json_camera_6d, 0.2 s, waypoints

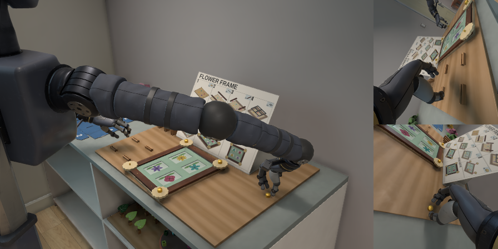R 273 214 1127, 5 90 44, -43 -38 82, 26, tips 15 26 125, 24 67 125, 6 67 125, -10 40 66, -21 39 59. L -279 44 1455, 54 59 61, -82 20 53, 48, tips 15 -15 124, 23 -78 125, 6 -79 125, -10 -40 66, -21 -39 60. Base. Camera 748, -5 -90 -44
{"right": {"position": [0.273, 0.214, 1.127], "rotation": [-0.902, 0.230, -0.366, -0.430, -0.380, 0.819], "gripper": 0.026, "thumb": [0.015, 0.026, 0.125], "index": [0.024, 0.067, 0.125], "middle": [0.006, 0.067, 0.125], "ring": [-0.010, 0.040, 0.066], "little": [-0.021, 0.039, 0.059]}, "left": {"position": [-0.279, 0.044, 1.455], "rotation": [-0.190, 0.784, -0.591, -0.821, 0.203, 0.534], "gripper": 0.048, "thumb": [0.015, -0.015, 0.124], "index": [0.023, -0.078, 0.125], "middle": [0.006, -0.079, 0.125], "ring": [-0.010, -0.040, 0.066], "little": [-0.021, -0.039, 0.060]}, "base": [0.000, 0.000, 0.000]}

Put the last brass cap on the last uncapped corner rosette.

{"right": {"position": [0.274, 0.224, 1.134], "rotation": [-0.904, 0.230, -0.361, -0.425, -0.382, 0.820], "gripper": 0.026, "thumb": [0.015, 0.027, 0.125], "index": [0.024, 0.067, 0.125], "middle": [0.006, 0.067, 0.125], "ring": [-0.010, 0.040, 0.066], "little": [-0.021, 0.039, 0.059]}, "left": {"position": [-0.278, 0.044, 1.455], "rotation": [-0.190, 0.784, -0.591, -0.821, 0.203, 0.534], "gripper": 0.049, "thumb": [0.016, -0.014, 0.124], "index": [0.024, -0.079, 0.125], "middle": [0.006, -0.079, 0.125], "ring": [-0.010, -0.040, 0.065], "little": [-0.021, -0.039, 0.060]}, "base": [0.000, 0.000, 0.000]}
